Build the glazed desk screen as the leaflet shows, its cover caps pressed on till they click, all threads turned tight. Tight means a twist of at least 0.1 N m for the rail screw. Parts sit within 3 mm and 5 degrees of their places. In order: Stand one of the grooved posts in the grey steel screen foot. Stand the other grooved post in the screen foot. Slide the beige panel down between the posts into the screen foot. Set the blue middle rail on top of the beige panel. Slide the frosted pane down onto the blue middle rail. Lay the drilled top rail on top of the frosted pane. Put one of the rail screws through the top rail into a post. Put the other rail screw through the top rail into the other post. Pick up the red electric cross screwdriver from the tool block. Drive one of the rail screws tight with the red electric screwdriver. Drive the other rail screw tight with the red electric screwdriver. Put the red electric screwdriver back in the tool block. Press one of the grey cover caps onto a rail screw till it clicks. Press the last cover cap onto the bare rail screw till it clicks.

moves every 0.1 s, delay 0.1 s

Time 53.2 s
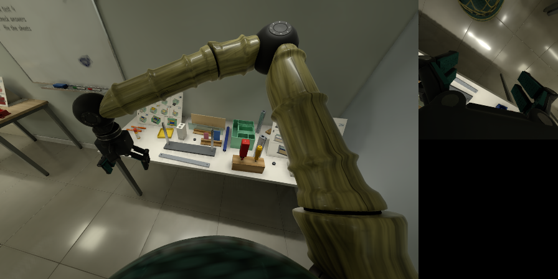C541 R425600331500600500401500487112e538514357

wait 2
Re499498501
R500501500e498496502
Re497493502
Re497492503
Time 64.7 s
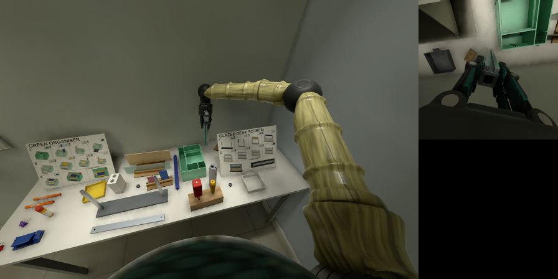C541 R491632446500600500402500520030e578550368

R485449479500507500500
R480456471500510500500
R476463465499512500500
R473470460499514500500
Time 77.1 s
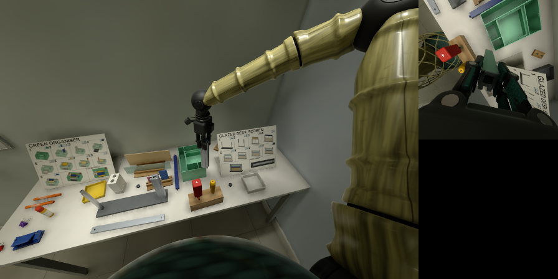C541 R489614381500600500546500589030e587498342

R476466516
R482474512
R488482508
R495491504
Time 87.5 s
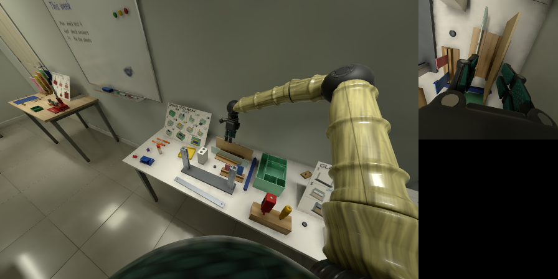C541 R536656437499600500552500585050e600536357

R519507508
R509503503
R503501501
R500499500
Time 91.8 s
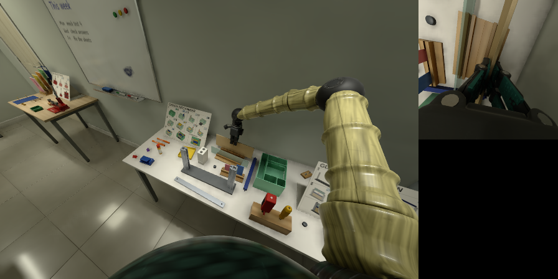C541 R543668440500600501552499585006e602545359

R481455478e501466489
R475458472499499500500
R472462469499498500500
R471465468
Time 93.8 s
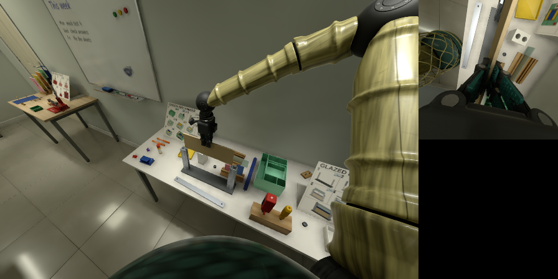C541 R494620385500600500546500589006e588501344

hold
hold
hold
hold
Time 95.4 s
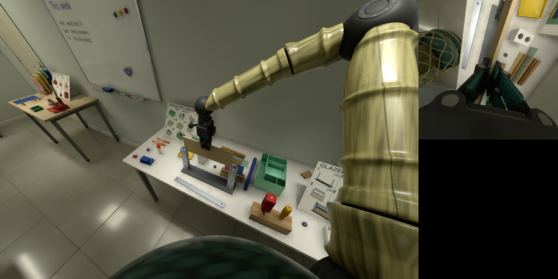C541 R493626385501600499546500589006e585503347

R502504499501500501500
R500501499
hold
hold
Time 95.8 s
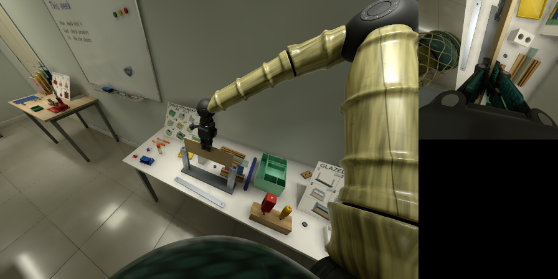C541 R494628385499600500546500589006e587504347

R500511500
R500524500
R500538500
R499545500
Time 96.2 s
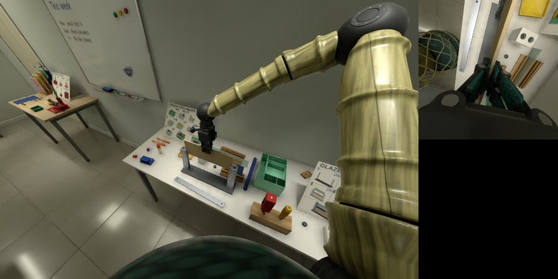C541 R494635385500600500546500589006e585506349

R500550500e483522518
R500550500e481523517
R499549500e482525517
R500548499e483526516
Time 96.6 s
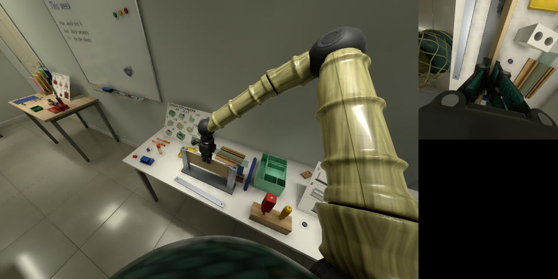C541 R494656386500600500546500589006e578516356

R500540499e485522513
R500531500e489517509
R499519500
R500512499
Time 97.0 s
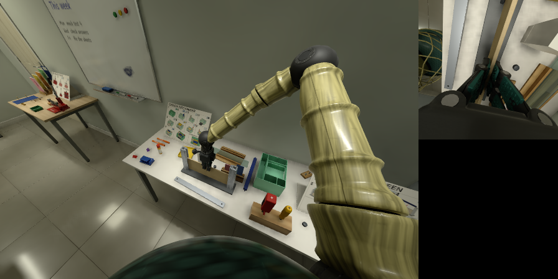C541 R494673386500600500546500589006e572526362

R500505499
hold
hold
R500501500500500500518
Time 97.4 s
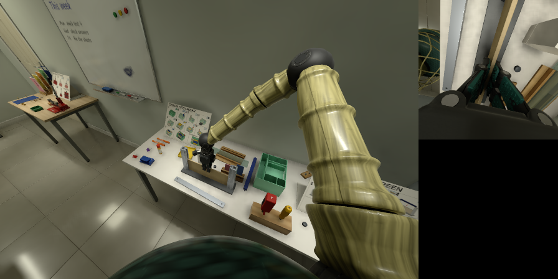C541 R494674386500600501546499589006e571528363

hold
hold
hold
hold
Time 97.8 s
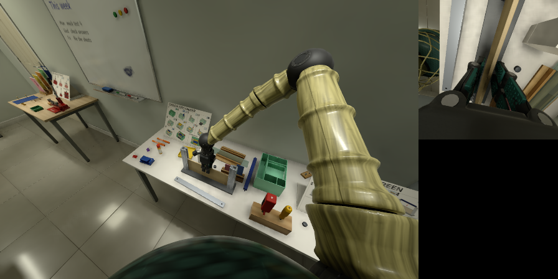C541 R494675386500600501546499589024e571528363

hold
R500487500
R501474500500499500500
R508466501499495500500
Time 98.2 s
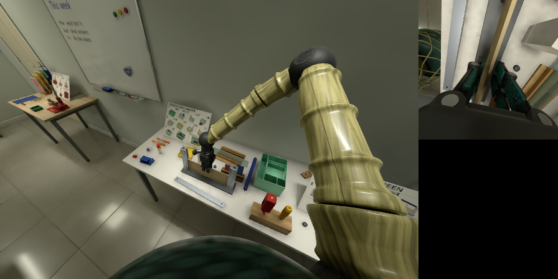C541 R494671385500600501546499589024e571527362

R516465502499490500500
R523472504499486501500
R527482504498483501507
R529490504497482500500
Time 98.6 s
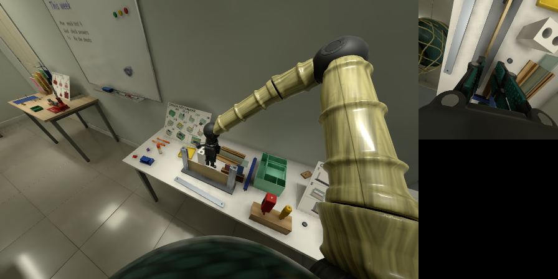C541 R502658387499600499531501595025e584520357

R529494505498482499500
R528496505498482500500
R529497504498482500500
R530499504498482499500
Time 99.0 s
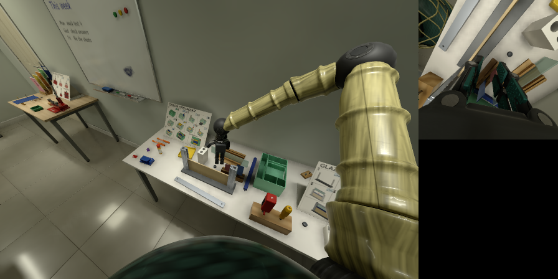C541 R514656388499600496504504600031e599523353

R529499504498482499500
R528499505498482499500
R527499505499482499500
R528499504499482499500
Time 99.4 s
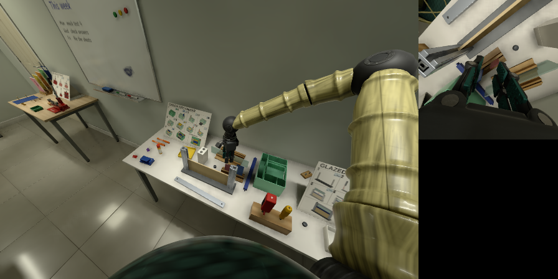C541 R527655390501600493477507597031e610527349

R528499504498482499500
R529499504498482499500
R529499504498482499500
R528499504499482499500
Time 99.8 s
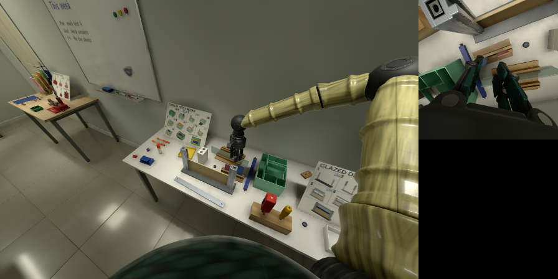C541 R539655392504600492451509587031e619529344

R528499504499482498500
R528499505499482498500
R529499505499482498500
R529502504499482498500
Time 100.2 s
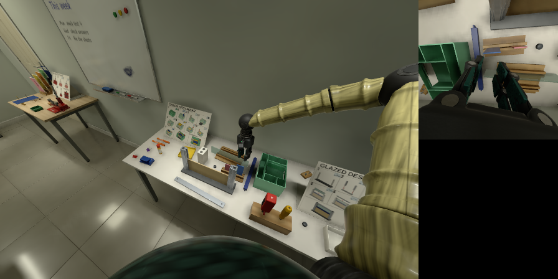C541 R552655394508599491430512570031e626531340

R528508504499482498500
R525522504499484498500
R521535504499487498500
R513540502499491499500
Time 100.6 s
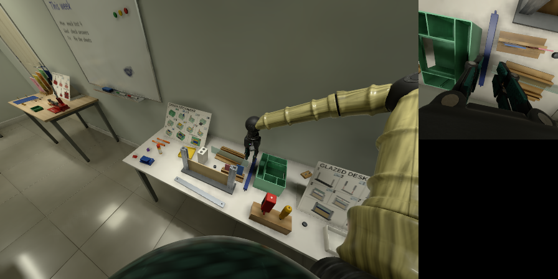C541 R563661396512599492415514551031e632535337

R506537501500496499500
R502528499
R500518499501500500500
R499508499
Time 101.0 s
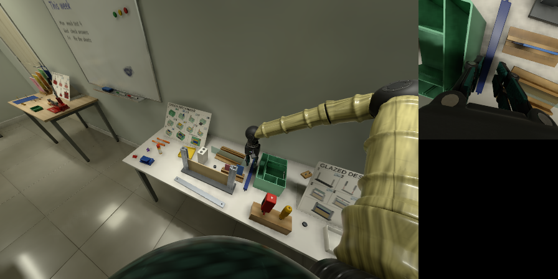C541 R566675396514599492412516545031e630542341

R499502500
hold
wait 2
R499499500
hold
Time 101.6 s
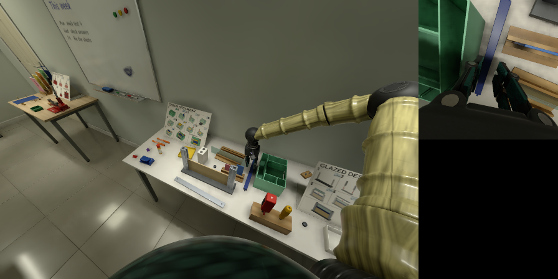C541 R566677396514599493412515545031e629543342

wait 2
R501509499
R502519498
R503528497
R504530497
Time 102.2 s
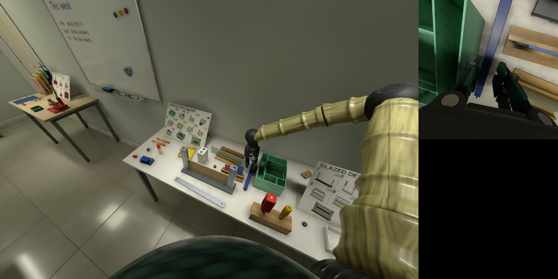C541 R567681396514599493412515545031e628545343

R504529497
R503523498
R502518498
R502513499
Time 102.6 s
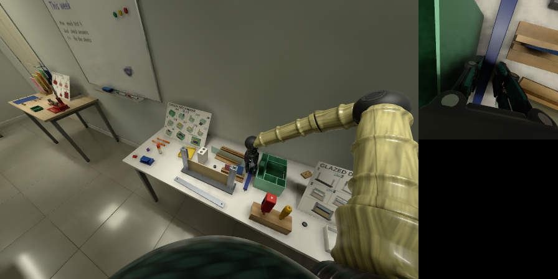C541 R568693395514599493412516545031e626551346

R501507499
hold
hold
R499499500500500500469
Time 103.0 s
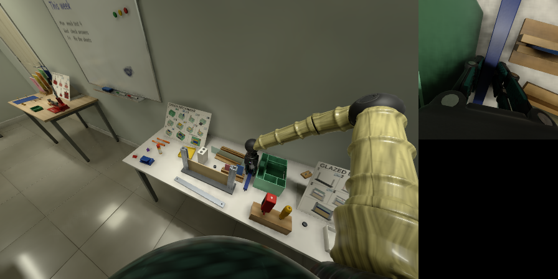C541 R569697395514599493412515545031e626553347

hold
hold
hold
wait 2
R500488499
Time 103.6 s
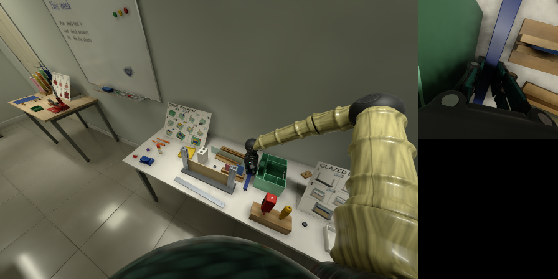C541 R569696395514599493412515545025e626553347

R500475500
R500460500
R500451499
R499446500
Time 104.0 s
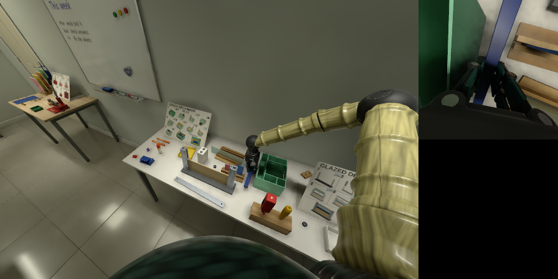C541 R569687395513599493412515545024e629548343

R499444500
R499444500
R499443499
R496443499500502499500
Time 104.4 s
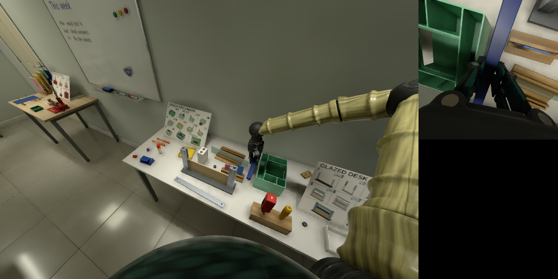C541 R569664395513599493412515546024e634536335

R491444499500505500500
R484447498499509500500
R478451497499513500500
R472462496499516499500
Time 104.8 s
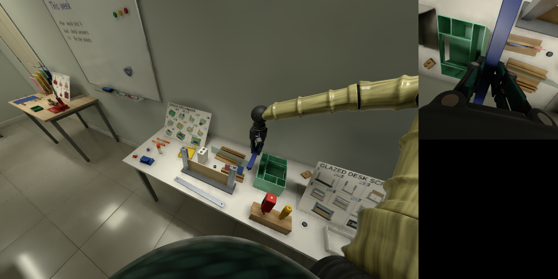C541 R565640394512599493416514552024e637526328

R469472496499519500500
R468484496500519500500
R468490496500519500500
R467495496500519501500
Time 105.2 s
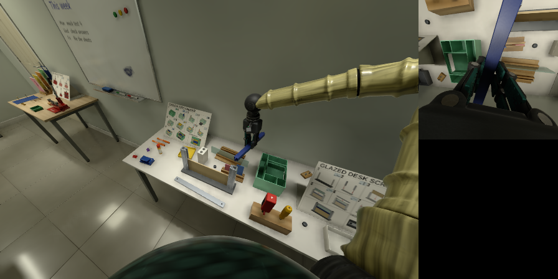C541 R553628392510599489432515572024e630518330

R467498496500519501500
R468499496500519500500
R468499496500519500500
R468499496500518501500
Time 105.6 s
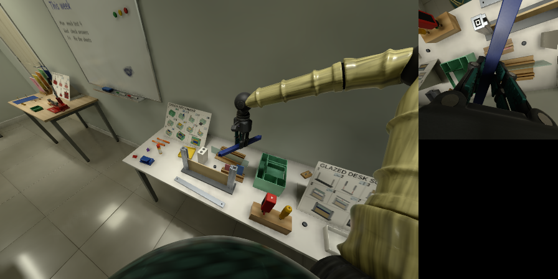C541 R539627391507599487456515588024e621514335

R468499495501518501500
R468499495501519501500
R469499496500519500500
R469499496500519500500
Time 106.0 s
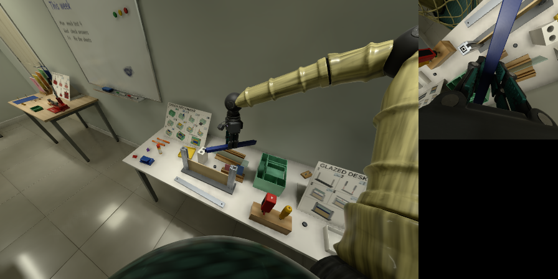C541 R526627389502599486482514597024e611511339

R468500496500519501500
R469500495500519501500
R469501496501518500500
R468504496501518500500e471490507
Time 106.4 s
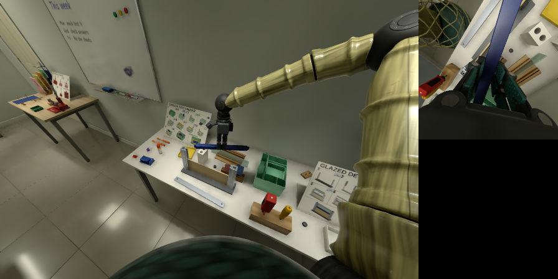C541 R512627387498599486510514598024e601508343

R469507496500518500500e471492507
R471514496500518501500e472496509
R475520497500516501500
R483521497500510500500
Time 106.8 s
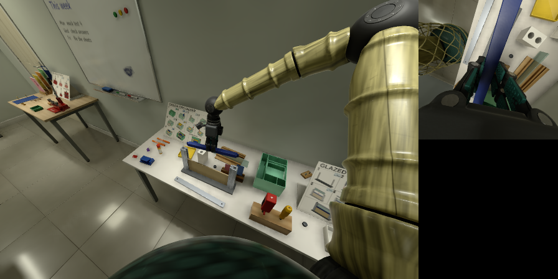C541 R501629386495599487534514593024e588505347

R491519498500505500500
R497511499
hold
R500500499
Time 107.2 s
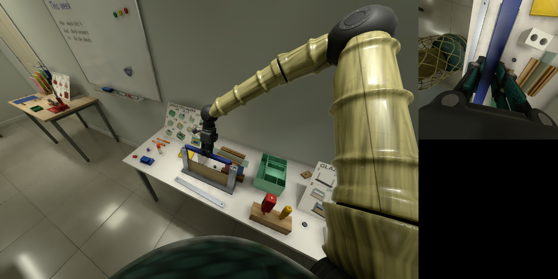C541 R494638385493599488546514588024e582507350

hold
hold
R500499500
hold
